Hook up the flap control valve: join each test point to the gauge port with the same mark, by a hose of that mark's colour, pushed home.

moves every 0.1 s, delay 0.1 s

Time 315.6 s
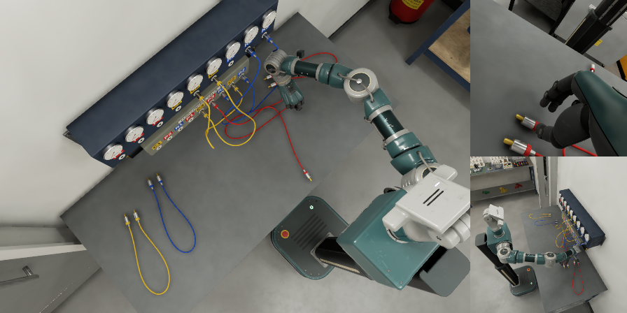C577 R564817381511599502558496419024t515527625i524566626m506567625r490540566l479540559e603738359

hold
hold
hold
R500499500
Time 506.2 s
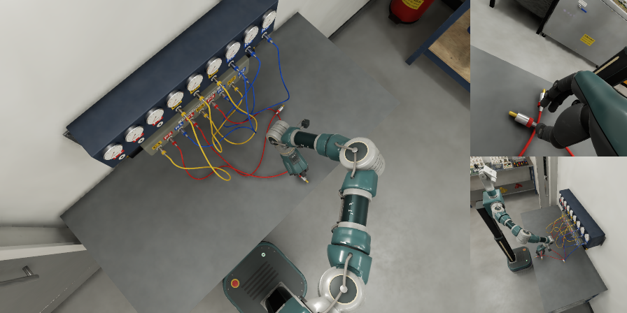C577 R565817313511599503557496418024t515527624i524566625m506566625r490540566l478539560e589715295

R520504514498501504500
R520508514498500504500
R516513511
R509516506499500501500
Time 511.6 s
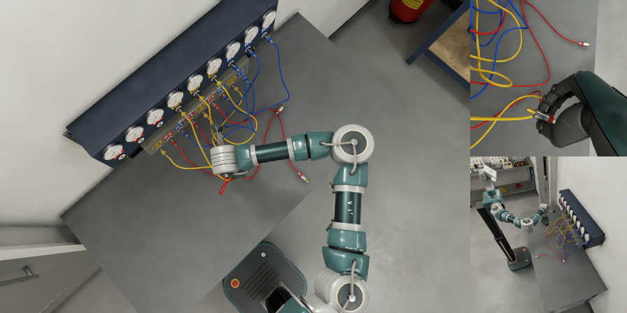C577 R490765301449585489580552528010t517533623i524557625m507558624r490542556l478542551e575696299

R450474494496478510500e474493501
R449474494496481508500
R448474495497484507500
R450477496497489505500
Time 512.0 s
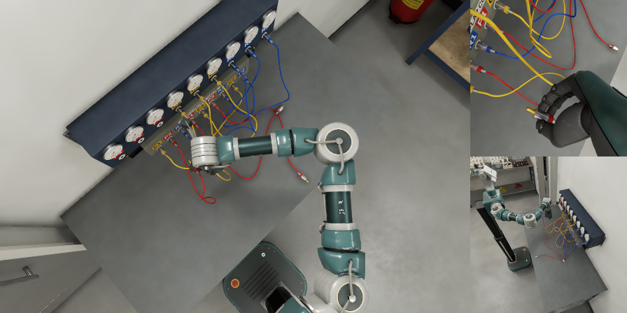C577 R469754298444577469562563546010t517532623i524557625m507558624r490543556l478542551e564693299

R455482497
R463488499
R471493502
R482498503
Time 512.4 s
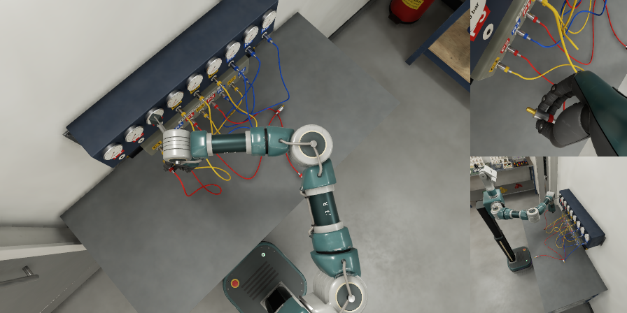C577 R452748298445575463557566549010t517532623i524557625m507558624r490543556l478542551e549691298

R492500502
hold
hold
hold
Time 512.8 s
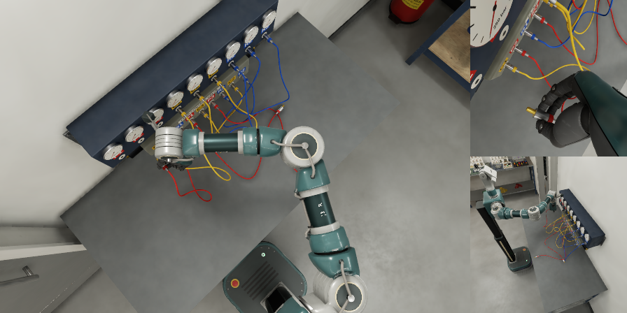C577 R449748299444575463557566548010t517532623i524557625m507558624r490543556l478542551e544691297

hold
hold
hold
R500500498500499500500
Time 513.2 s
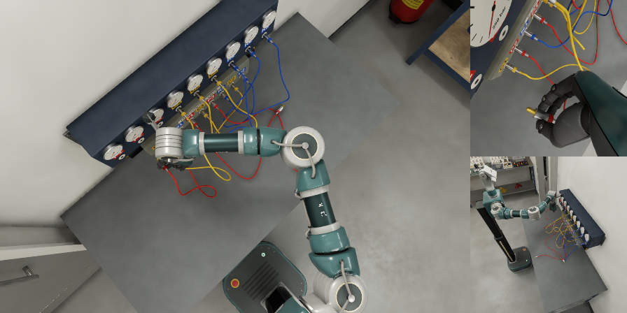C577 R449748299444575464557566548010t517532623i524557625m507558624r490543556l478542551e544691297

hold
Rt502525491i496486494m499488494
hold
hold
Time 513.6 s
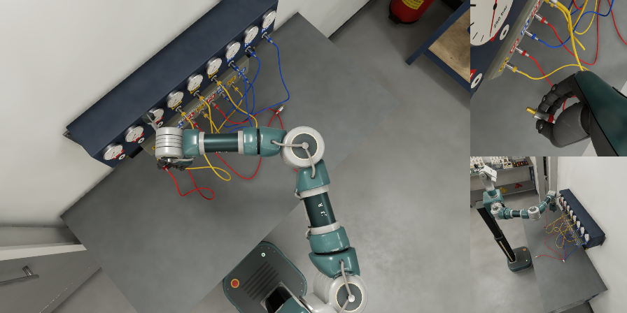C577 R449748299445575463557566549010t517532624i523557625m507558624r490543556l478542551e544692297

hold
hold
hold
hold
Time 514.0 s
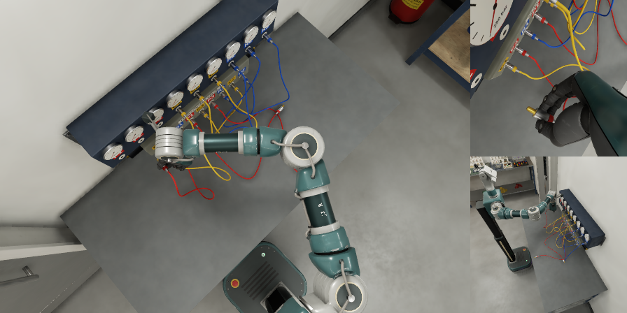C577 R449748299445575463557566549010t517532624i522557625m507557624r490543556l478542551e544692297

hold
hold
hold
hold
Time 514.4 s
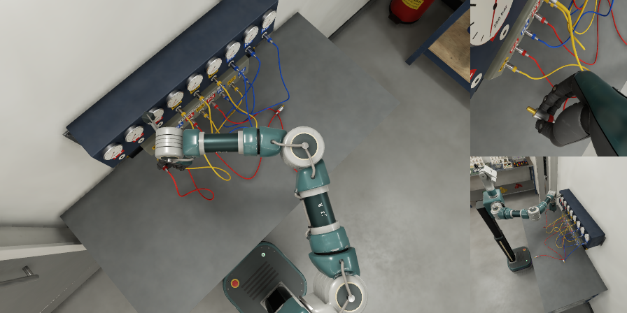C577 R449748299445575463557566549010t517532624i522557625m507557624r490543556l478542551e544692297

hold
R494500505502502500500
R487500513504503501500
R481501519504503501500
R479501520503502501500
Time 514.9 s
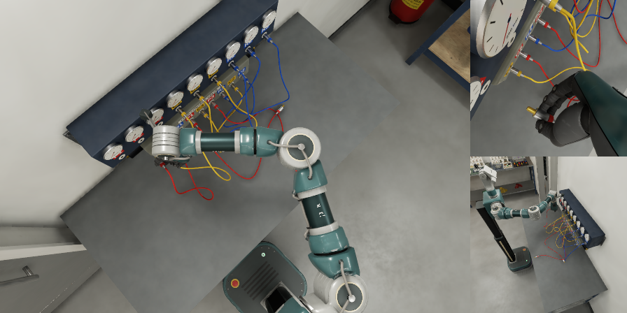C577 R445748303443575467557565550010t517532624i522557625m507557624r490543556l478542551e541692296

R480500519
R482500517
R487499513
R491499509
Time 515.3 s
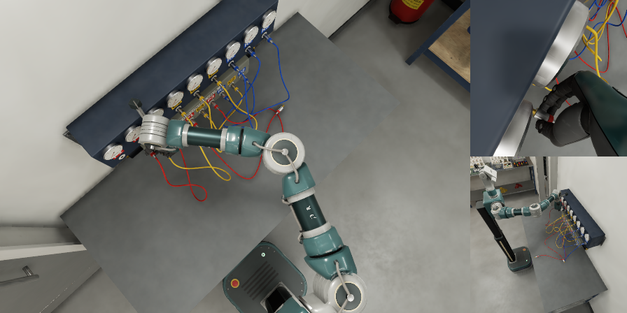C577 R437749311443576469558565550010t517532624i522557625m507557624r490543556l478542551e533693293

R494498506
R495499504
R496499502500501500500
R497500501
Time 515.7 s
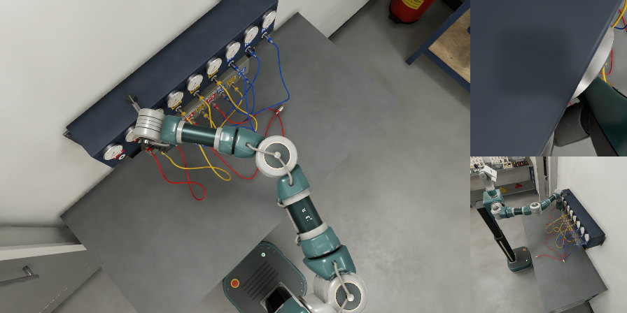C577 R435748314442576469558565550010t517532624i522557625m507557624r490543556l478542551e528693292

hold
R499499499
Rt501525490
hold
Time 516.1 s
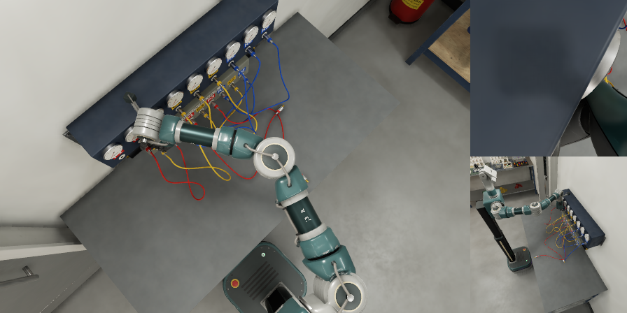C577 R434749314442576469558565549010t517532624i522557625m507557624r490543556l478542551e527694291

hold
hold
R499498499t503534483i498481491m498484491
R498498500t503536482i498480491m498483491
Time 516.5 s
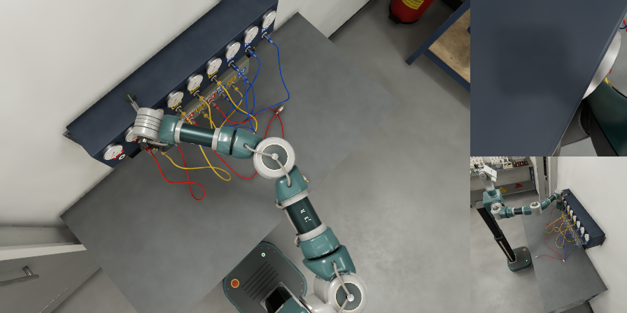C577 R434749314442576469558565549010t516532624i522557625m507557624r490543556l478542551e527694291

R496498501t503537481
R494497502501500501500t504537481i492483492m497483490
R494497500
R494498499
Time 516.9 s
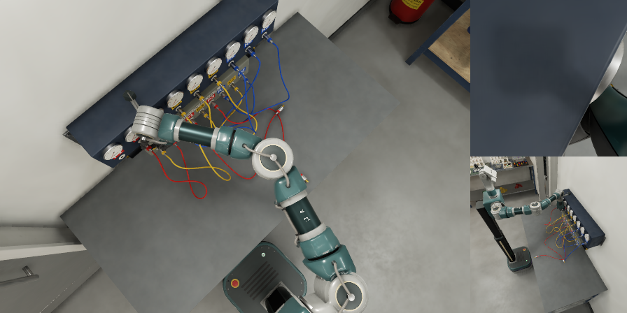C577 R434748316442576469558564549009t512534623i526557625m506558624r490543556l478542551e526694290

R495499499t511535482i496479490m497481490
hold
hold
R496500499t513536482
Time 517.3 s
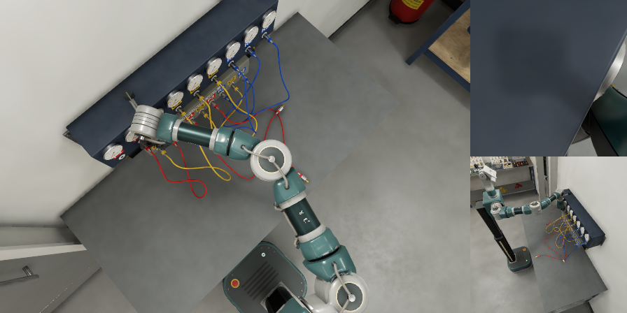C577 R433748316442576470558564550009t511534623i522558625m507558624r490543556l478542551e524694290

hold
hold
hold
hold
R496501498t514537480i497478489m498481489
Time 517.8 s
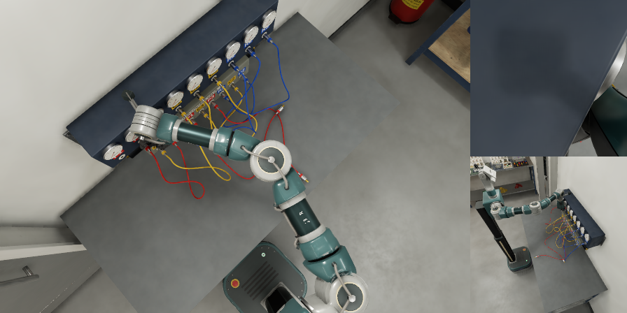C577 R433748316442576470558564550009t511534623i522558625m507558624r490543556l478542551e524694289

R495502498t514538479i497477489
Rm498480488
R494500499t514538479i494478489
hold
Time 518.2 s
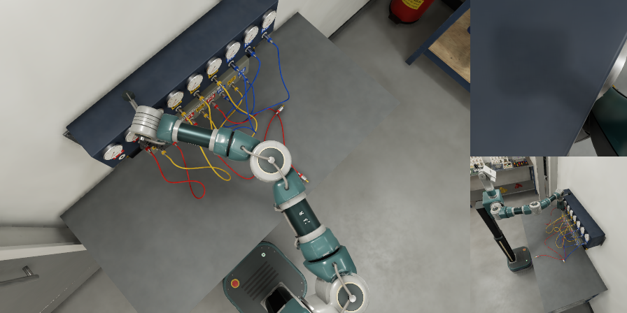C577 R433748316442576470558564549009t512533623i525557625m508558624r490543556l478542551e524694289

hold
hold
hold
Rt514539479m499481489
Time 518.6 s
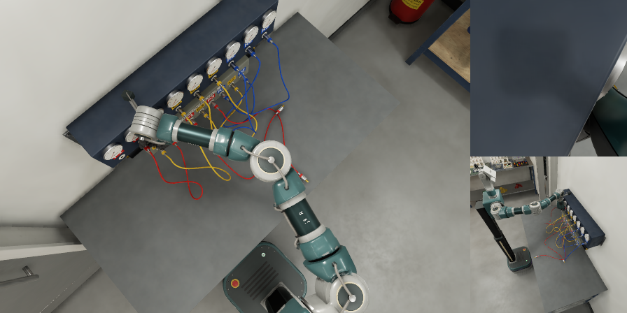C577 R433748316442576470558565550009t513533623i524557625m506558624r490543556l478542551e524694289

hold
hold
Rt515539478i495477488m499481488
hold
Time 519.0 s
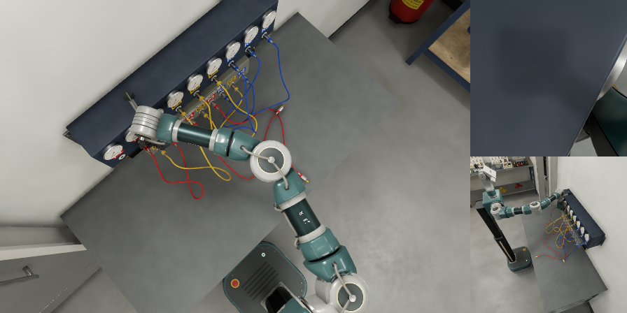C577 R433748316442576470558565550009t513533623i524557625m506558624r490543556l478542551e524694289

R496500498t511527489i497484494m499487493
R498500498t501507498i500496499m502497499
R500500499t498500500i500501500m502501501
R500500499t498499500i500501500m502502501
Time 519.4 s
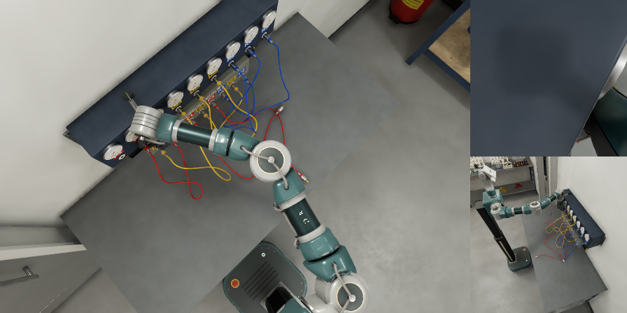C577 R433748316442576470558564550010t515533624i525558625m505558624r490543556l478542551e524694289

R500499498t499499500i500502500m501502500
Rt500498499i500502499m501502499
R501499496501501500500t501494499i500508499m500507499r500499502l500499501
R504499492505505503500t502493500m500507500r500500504l501498505
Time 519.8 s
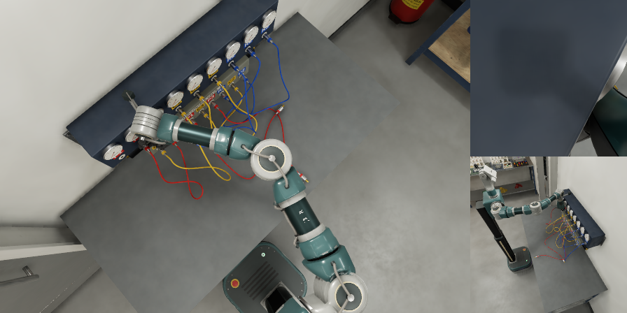C577 R433748316441575470558565550015t513530624i524560625m507561625r490543556l478542551e525694290

R509499488510510507500t502494501i500506501r500499504l500499503
R514500484515515511500t501498501r501497504l501498506e534489513
R514500483520518514500t500501501r500498504
R511501483522519515500r500498504
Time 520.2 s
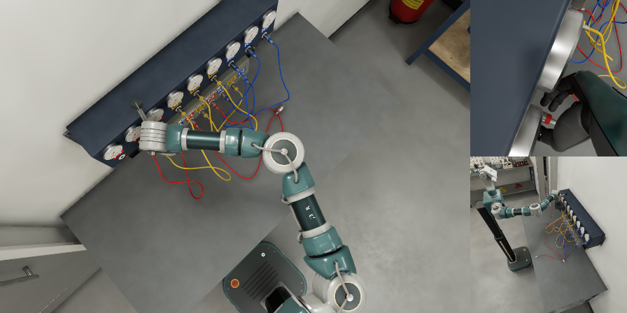C577 R435748314432572487558564551029t515524624i524568626m507567625r490541561l478540555e535691294

R506502485523519516500t500502500r500500502l500500502
R503502488524519515500r500500502
R502503490525519514500
R501503492526518514500r500500502
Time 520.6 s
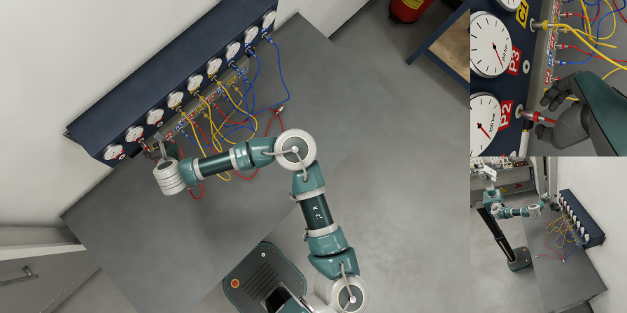C577 R438748310420554526559559555027t515526624i524568626m507567625r490540564l478539559e538688295

R500503493527517514500
R499503494527517513500
R498503495526516511500
R498503495523513509500e465516481
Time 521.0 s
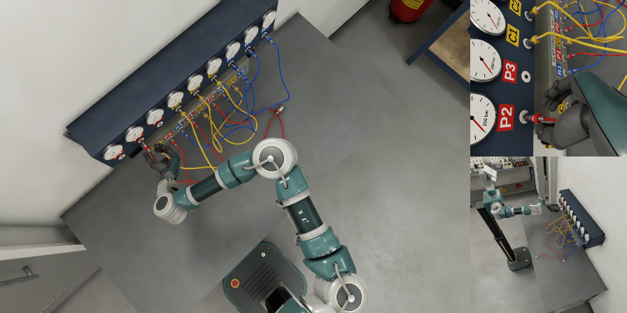C577 R438749309423524559562550561026t515526624i524568626m507567625r490540566l478539559e526694291

R499502496518510507500e468507480
R500500497510505504500
hold
Rr500501500
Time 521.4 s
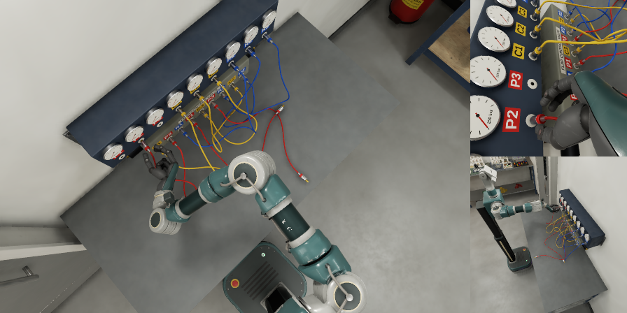C577 R438749308431500572566540563026t515526624i524568626m507567625r490540566l478539559e514698284

hold
hold
hold
hold
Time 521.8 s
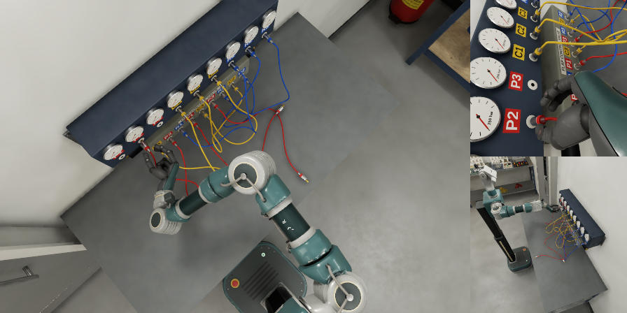C577 R438749308431500572566541563026t515526624i524568626m507567625r490541566l478539559e515698284

hold
R500499499
Rr499500500
hold
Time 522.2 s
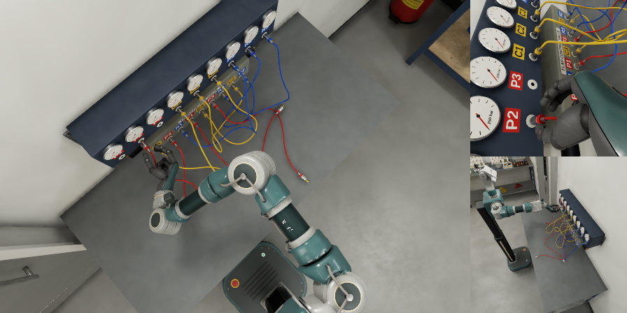C577 R438749308431500572566541563026t515526624i524568626m507567625r490541566l478539559e515698284

R499499498
R498500498r500499500
R497500498
hold
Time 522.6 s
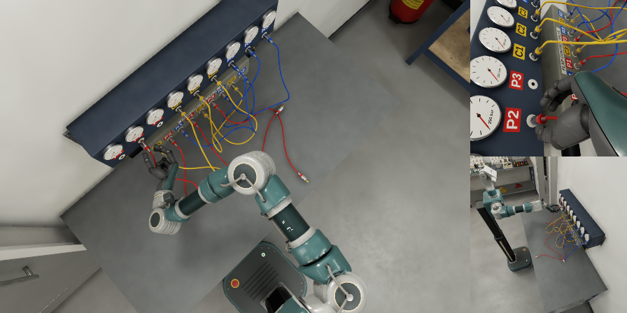C577 R438749308431500572566541563026t515526624i524568626m507567625r489540566l478539559e514698284

Rr501500500
hold
hold
hold
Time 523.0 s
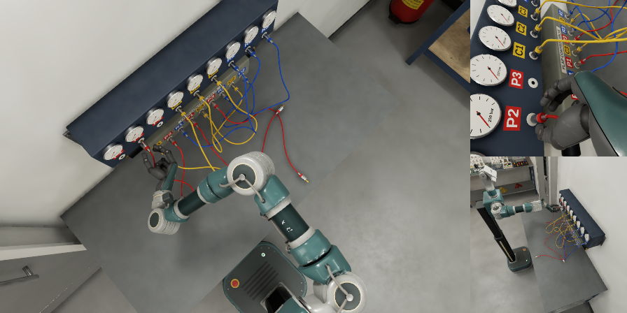C577 R437749308431500572566541563026t515526624i524568626m507567625r490540566l478539559e514698283

Rt500503500i498499500m498498501
Rt501513500i497491500m497490501
Rm498489501
Ri499491500m499490500
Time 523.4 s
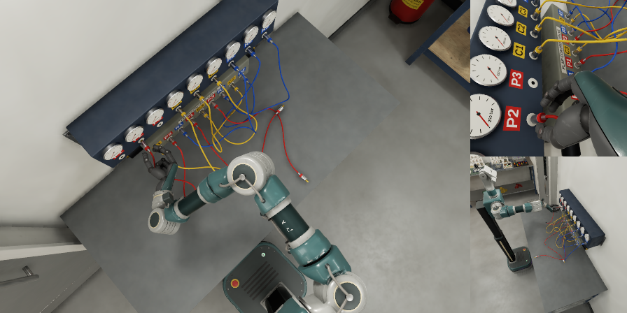C577 R437749308431500572566541563020t515530624i523566626m505565626r491540566l478539559e514698283

Ri499493499m500495499
hold
hold
Ri500499500m500498499
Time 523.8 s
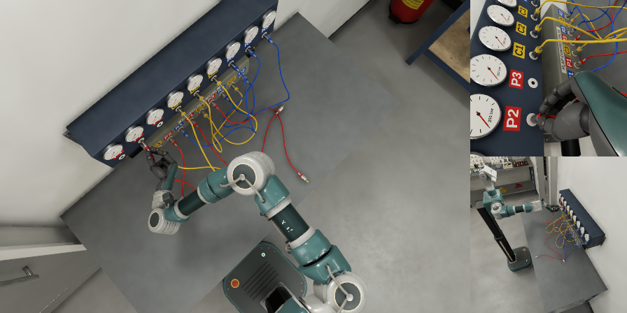C577 R437749308431500572566541563002t516539624i521555625m504555626r491540566l478539559e514698283

Rm500497499
Rm500496499
hold
Rt499501500
Rt499502500m501498499
R499499499
R499499501t498503499m501499499
R499498503t498503499m500500499
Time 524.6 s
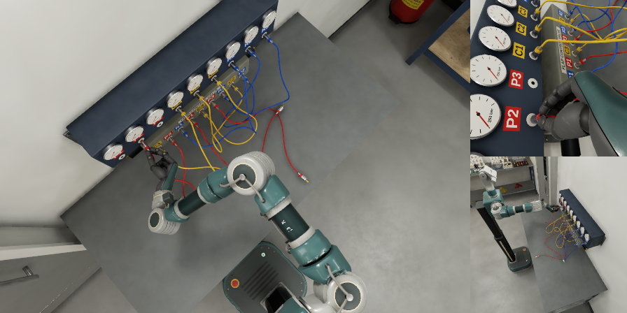C577 R437749308431500572566541563000t516539625i521554625m504554625r491540566l478539559e514698283

R498497506t498504499
R496497507
R495498507
R493498507t498500499m499500502
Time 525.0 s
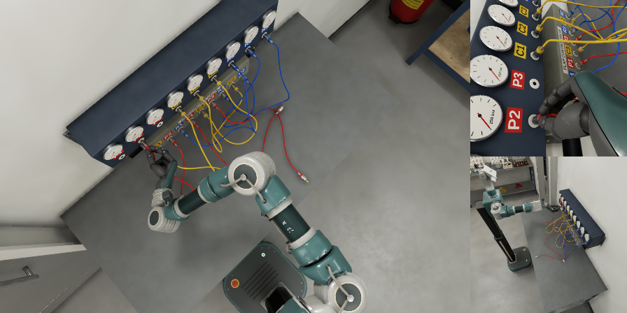C577 R437748310431500572566541563000t515539625i521554625m504555624r491540566l478539559e514698284

R492498509m499499503
R490498510t498502498m499498503
R489498512t499505497
R487498514t499509497m500503504
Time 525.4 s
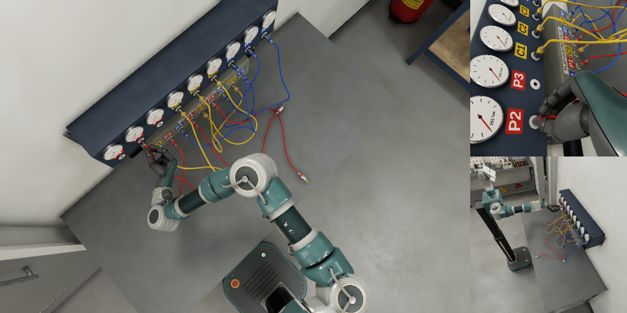C577 R437748311431501573567540563002t514535625i521554625m504551623r491540566l478539559e514698283

R486498515t500514496m501507505
R485497515
R487498514t499508500m500510506
R492497508t498508500m500510506
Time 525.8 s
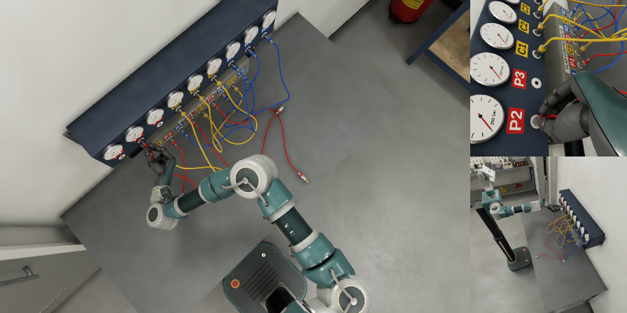C577 R436749312431501572566540563000t515537624i521554625m504551622r491540566l478539559e514698283

R496498503501501501500t498508500m500510506
R499499500t498508499i500499500
R501500498t498506498i500498500m499506505
R502500497t497503496m499503504
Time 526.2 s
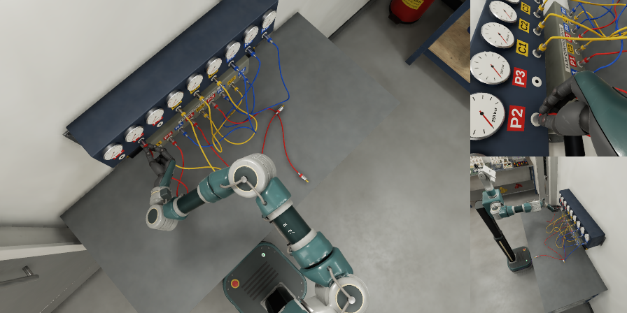C577 R435748311431500572566541563000t515541625i521555626m504555623r491540566l478539559e514698283

hold
Rt497498499i500501500m500500502
Rt497499499i500501500m500502503
Rm500504504
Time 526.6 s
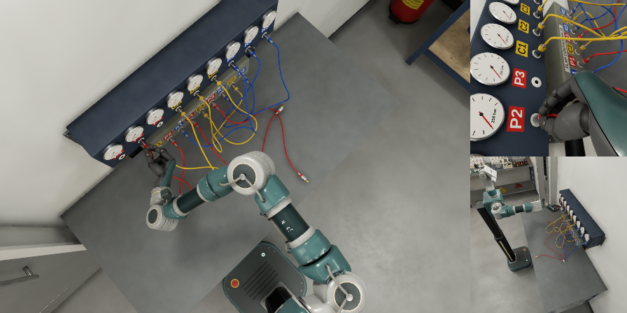C577 R436748311431500572566541563000t514538624i521554625m504553624r491540566l478539559e514698284

Rt498502500m500506505
Rt500504500m500508505
Rt501506500m499511506
hold
